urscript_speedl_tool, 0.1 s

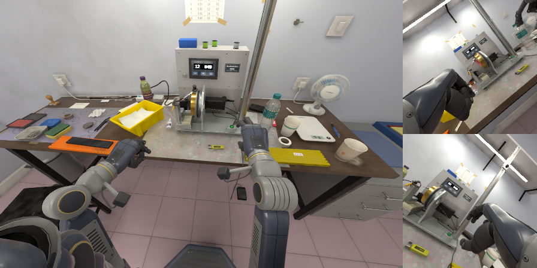R 143 334 356, 1 64 77, 1 -77 64, 50, tips 15 15 124, 24 79 125, 6 79 125, -10 40 66, -22 39 59. L -198 385 316, 24 74 62, -26 67 -70, 0, tips 21 -44 80, 18 -48 125, 6 -44 75, -10 -40 66, -22 -39 60. Base. Head 6 43. Camera 1271, 0 68 73, 100 0 0

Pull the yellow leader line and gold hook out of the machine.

speedl(in_tool([-0.004, -0.015, -0.008, 0.02, -0.02, -0.08]), a=5) # right
rq_move(123) # right
set_thumb([0.000, 0.000, 0.000]) # right
set_index([0.000, 0.000, 0.000]) # right
set_middle([0.000, 0.000, 0.000]) # right
set_ring([0.000, 0.000, 0.000]) # right
set_little([0.000, 0.000, 0.000]) # right
speedl(in_tool([0.000, 0.000, 0.000, 0.00, 0.00, 0.00]), a=5) # left
rq_move(255) # left
set_thumb([0.000, 0.000, 0.000]) # left
set_index([0.000, 0.000, 0.000]) # left
set_middle([0.000, 0.000, 0.000]) # left
set_ring([0.000, 0.000, 0.000]) # left
set_little([0.000, 0.000, 0.000]) # left
set_base([0.000, 0.000, 0.00])
set_head([0.00, 0.00])
